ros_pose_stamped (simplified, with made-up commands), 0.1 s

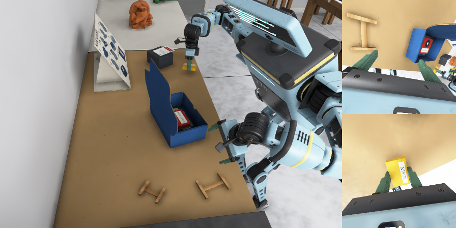R 309 -434 50, -1 0 -100, -54 -84 0, 44. L 525 233 146, 14 -53 -84, -1 -85 53, 110. Base. Camera 941 747 841, -31 -69 -66, -92 38 3
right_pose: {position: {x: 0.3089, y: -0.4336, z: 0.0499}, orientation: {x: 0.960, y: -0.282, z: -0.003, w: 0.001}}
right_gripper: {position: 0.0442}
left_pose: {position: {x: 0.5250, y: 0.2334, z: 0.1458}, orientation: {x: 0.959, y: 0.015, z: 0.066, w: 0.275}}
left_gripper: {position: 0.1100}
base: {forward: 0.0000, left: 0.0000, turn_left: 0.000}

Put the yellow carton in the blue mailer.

right_pose: {position: {x: 0.3438, y: -0.4005, z: 0.0639}, orientation: {x: 0.972, y: -0.235, z: -0.003, w: 0.002}}
right_gripper: {position: 0.0377}
left_pose: {position: {x: 0.5250, y: 0.2335, z: 0.1458}, orientation: {x: 0.959, y: 0.015, z: 0.067, w: 0.275}}
base: {forward: 0.0001, left: 0.0000, turn_left: 0.000}
